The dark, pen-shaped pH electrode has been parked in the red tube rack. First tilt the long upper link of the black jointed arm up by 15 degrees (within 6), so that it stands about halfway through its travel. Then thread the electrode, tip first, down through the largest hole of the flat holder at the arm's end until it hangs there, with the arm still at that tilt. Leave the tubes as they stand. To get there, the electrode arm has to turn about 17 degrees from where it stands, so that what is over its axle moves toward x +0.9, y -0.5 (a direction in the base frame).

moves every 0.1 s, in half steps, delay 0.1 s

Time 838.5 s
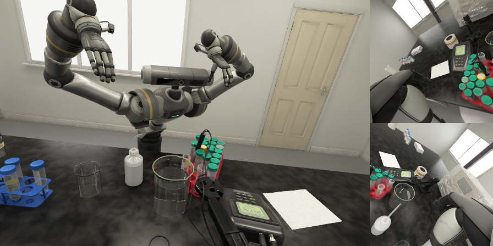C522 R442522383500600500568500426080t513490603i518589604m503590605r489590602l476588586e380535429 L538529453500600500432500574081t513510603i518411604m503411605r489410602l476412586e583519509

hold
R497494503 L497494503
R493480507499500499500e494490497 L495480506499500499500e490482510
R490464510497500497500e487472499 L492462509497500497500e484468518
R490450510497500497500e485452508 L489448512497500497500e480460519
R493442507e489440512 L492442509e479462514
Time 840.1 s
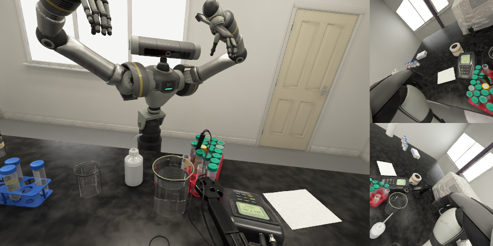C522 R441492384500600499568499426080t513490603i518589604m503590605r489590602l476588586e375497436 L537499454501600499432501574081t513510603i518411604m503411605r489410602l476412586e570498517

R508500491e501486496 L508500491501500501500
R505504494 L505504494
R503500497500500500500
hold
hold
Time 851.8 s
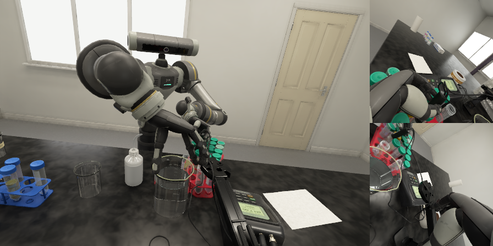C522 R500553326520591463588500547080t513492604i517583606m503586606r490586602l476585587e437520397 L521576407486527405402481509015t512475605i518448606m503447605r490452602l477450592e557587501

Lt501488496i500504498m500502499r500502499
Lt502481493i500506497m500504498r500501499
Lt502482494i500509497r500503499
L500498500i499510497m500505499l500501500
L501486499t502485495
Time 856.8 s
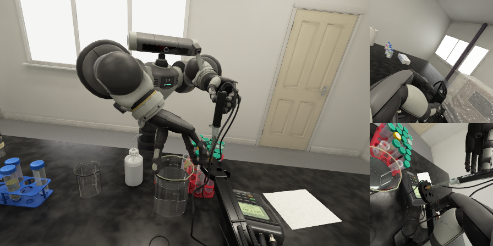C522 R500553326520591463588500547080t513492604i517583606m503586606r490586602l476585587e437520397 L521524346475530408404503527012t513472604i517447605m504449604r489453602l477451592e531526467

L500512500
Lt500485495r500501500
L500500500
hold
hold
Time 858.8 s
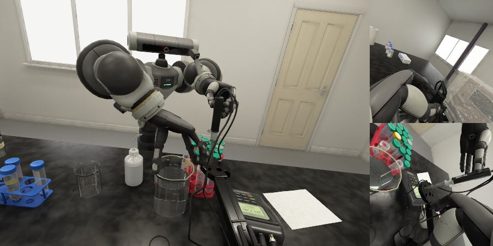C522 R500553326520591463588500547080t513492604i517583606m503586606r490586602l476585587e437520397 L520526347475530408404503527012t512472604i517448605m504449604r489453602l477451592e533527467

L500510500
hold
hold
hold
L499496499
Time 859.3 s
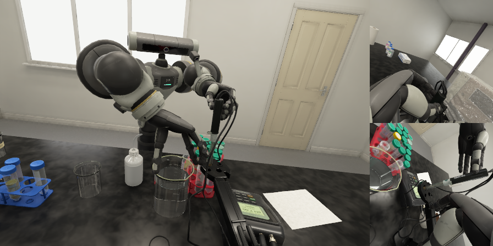C522 R500553326520591463588500547080t513492604i517583606m503586606r490586602l476585587e437520397 L520527347475530408404503527012t512472604i517448605m504449604r489453602l477451592e533528467

L499492499
L497492500
hold
L499500501
L501504501
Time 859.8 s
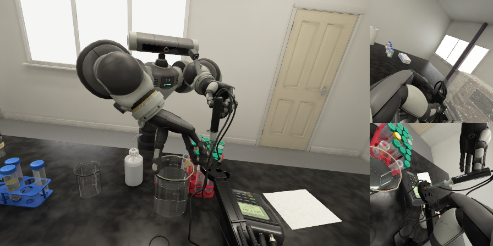C522 R500553326520591463588500547080t513492604i517583606m503586606r490586602l476585587e437520397 L520526347475530408404503527012t512472604i517448605m504449604r489453602l477451592e532527467

hold
hold
Lt502485495m499504499
hold
L499500499
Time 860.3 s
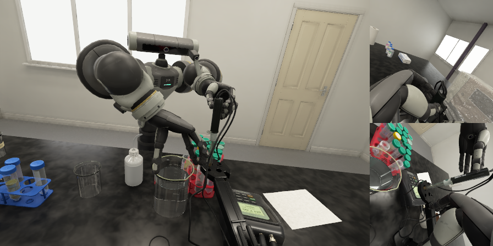C522 R500553326520591463588500547080t513492604i517583606m503586606r490586602l476585587e437520397 L520526347475530408404503527012t512472604i517447605m503449605r489453602l477451592e533528467

hold
L497502500
L499506501
L500508500
L500506500
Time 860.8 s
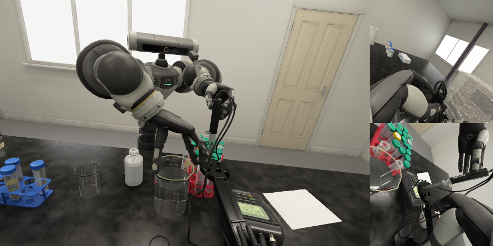C522 R500553326520591462588500547080t513492604i517583606m503586606r490586602l476585587e437520397 L519527347475530408404503527012t513472604i517448605m503449605r489453602l477451592e533528467

hold
L500504500
hold
hold
L499496499
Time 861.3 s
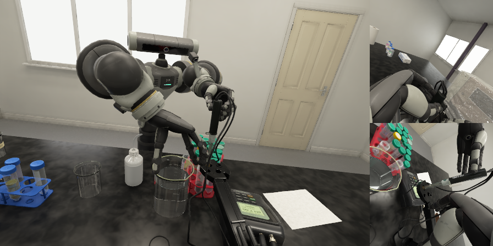C522 R500553326520591463588500547080t513492604i517583606m503586606r490586602l476585587e437520397 L519528347475530408404503527012t513472604i517448605m503449605r489453602l477451592e533528467

L500490500
hold
L503496500
hold
L500502500e500494500
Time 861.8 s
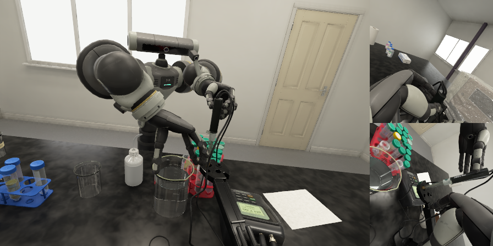C522 R500553326520591463588500547080t513492604i517583606m503586606r490586602l476585587e437520397 L520527347475530408404503527012t513472604i517447605m502449605r489454602l477451592e533528467

hold
hold
hold
L503500500
Lt500485495r501500500
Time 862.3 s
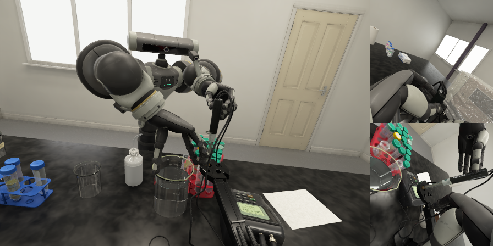C522 R500553326520591463588500547080t513492604i517583606m503586606r490586602l476585587e437520397 L520527347475530408404503527012t513472604i517447605m502449605r489454602l477451592e533527467

L503502500
hold
hold
hold
L499500501
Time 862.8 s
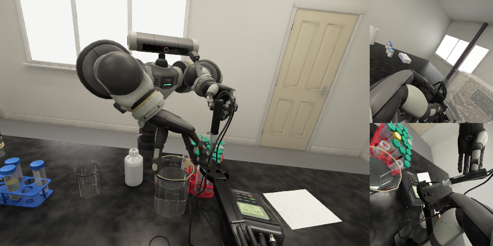C522 R500553326520591463588500547080t513492604i517583606m503586606r490586602l476585587e437520397 L520527347475530408404503527012t512472604i517448605m502449605r490453602l477451592e533527467

L497500500
L497502500
hold
L500506500
L501508501
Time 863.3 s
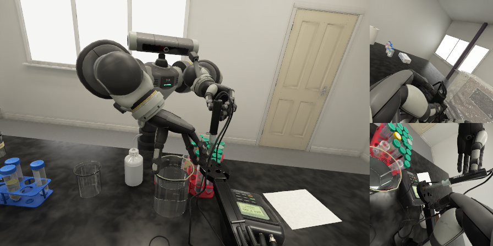C522 R500553326520591463588500547080t513492604i517583606m503586606r490586602l476585587e437520397 L520528347475530408404503527012t512472604i517448605m502449605r490453602l477451592e533528467

hold
hold
hold
L500498497
L500494500
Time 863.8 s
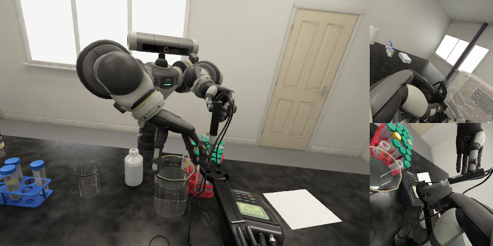C522 R500553326520591463588500547080t513492604i517583606m503586606r490586602l476585587e437520397 L520528347475530408404503527012t512472604i517447605m502449605r490453602l477451592e533528467

L499492501
hold
L501500501
L500504500
hold
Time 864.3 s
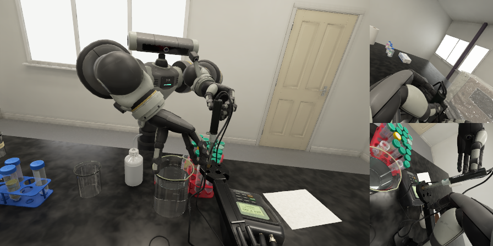C522 R500553326520591463588500547080t513492604i517583606m503586606r490586602l476585587e437520397 L520528347475530408404503527012t512472604i517448605m502449605r490453602l477451592e534528467

hold
Lt502485495m501504498r499501499
hold
hold
hold
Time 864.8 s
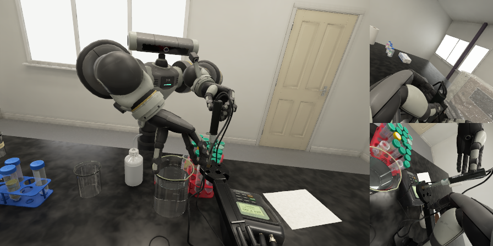C522 R500553326520591463588500547080t513492604i517583606m503586606r490586602l476585587e437520397 L520528347475530408404503527012t512472604i517448605m503449604r489454601l477451592e534528467

L499502501
L500506503
L501508501
hold
hold
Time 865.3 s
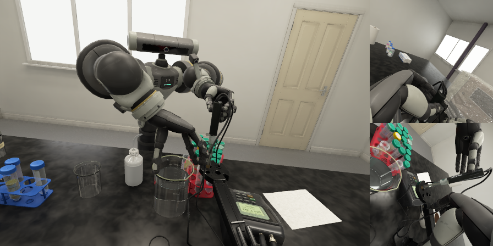C522 R500553326520591463588500547080t513492604i517583606m503586606r490586602l476585587e437520397 L520529348475530408404503527012t513472604i517448605m503449604r489454601l477451592e534528467

hold
L500498500
L500494500
L499494499
hold
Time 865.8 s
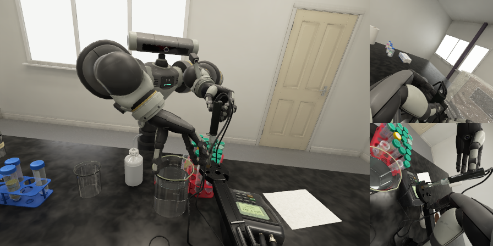C522 R500553326520591463588500547080t513492604i517583606m503586606r490586602l476585587e437520397 L520528348475530408404503527012t513472604i517448605m503449604r489454601l477451592e534528467

L500500500
hold
L500502500
L500502500
hold
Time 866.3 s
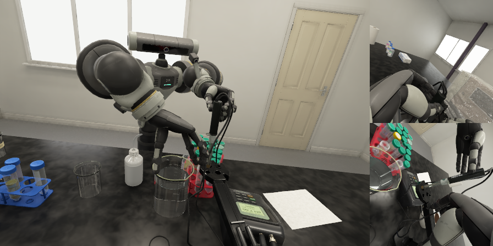C522 R500553326520591463588500547080t513492604i517583606m503586606r490586602l476585587e437520397 L520529348475530408404503527012t513472604i517448605m503449604r489454601l477451592e534528467

hold
L499498504497500500500
L499496510493500499500
L499498518489498498500
L498500526483498498500e533508514
